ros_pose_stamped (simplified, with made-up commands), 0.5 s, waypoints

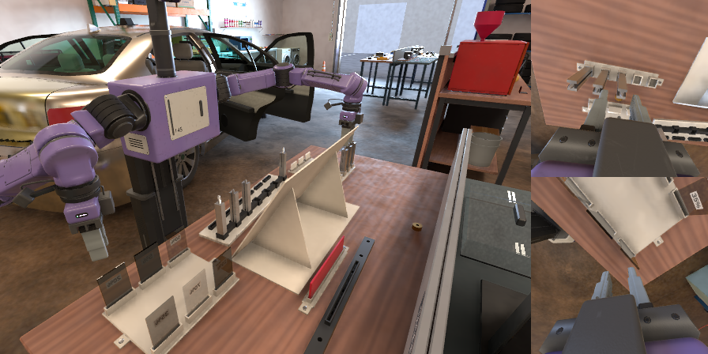R 320 -500 149, 0 0 -100, 81 -58 0, 30. L 596 357 152, 0 0 -100, -9 -100 0, 40. Base. Camera 837 -738 537, -43 78 -45, 88 48 -1
right_pose: {position: {x: 0.3201, y: -0.5001, z: 0.1494}, orientation: {x: -0.889, y: -0.457, z: 0.000, w: 0.000}}
right_gripper: {position: 0.0301}
left_pose: {position: {x: 0.5960, y: 0.3571, z: 0.1517}, orientation: {x: -0.999, y: 0.045, z: -0.001, w: 0.000}}
left_gripper: {position: 0.0398}
base: {forward: 0.0000, left: 0.0000, turn_left: 0.000}

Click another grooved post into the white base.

left_pose: {position: {x: 0.5960, y: 0.3530, z: 0.1088}, orientation: {x: -0.999, y: 0.045, z: -0.001, w: 0.000}}
